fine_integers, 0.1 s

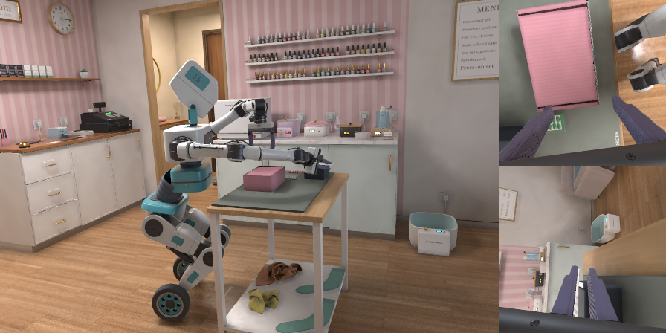R 780 -53 89, 61 72 -34, -23 -25 -94, 18. L 442 -42 161, 3 0 -100, -96 28 -3, 104. Base. Camera 573 -2005 496, -10 97 -20, 99 9 -5
77973,-5304,8878,-18241,6742,-4616,1775,44164,-4197,16096,-18733,24974,-314,10442,0,0,0

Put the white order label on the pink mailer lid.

78985,-4090,8777,-18240,6747,-4625,2076,44170,-4204,16087,-18738,24972,-317,6443,2,-12,-3
